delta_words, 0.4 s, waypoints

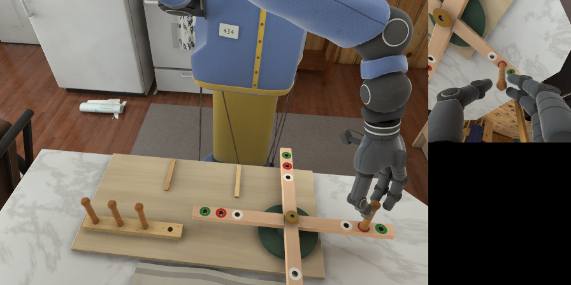R 344 587 378, 18 95 -27, 84 0 54, 28, tips 0 -26 176, 15 25 178, -15 24 178. Base. Camera 764, 0 72 69, 100 0 0

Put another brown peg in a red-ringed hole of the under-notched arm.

R left 23 up 38 away 8 cw 1 open 4t500498500i500502500m500502500 B500500500
